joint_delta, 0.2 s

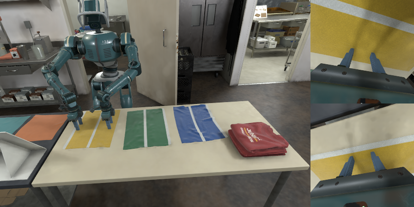R joints 74 15 -95 58 81 -73 -45, 564 -102 817, 1 1 -100, -100 0 -1, 50. L joints 73 13 -91 54 79 -76 -48, 570 102 817, 0 0 -100, -100 1 0, 49. Torso joints 419. Base. Camera 1471 401 1524, -85 0 -53, 3 100 -5

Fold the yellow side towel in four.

R497498500496499503498500 L497498500496499503498500 B500500500
